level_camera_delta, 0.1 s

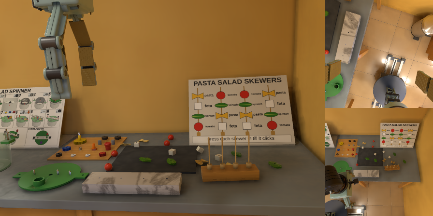R -182 73 562, 0 100 0, 0 0 -100, 176. Base. Camera 404, -1 21 98, 100 6 0

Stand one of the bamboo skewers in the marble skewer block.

R500500500500500501501 B553492562
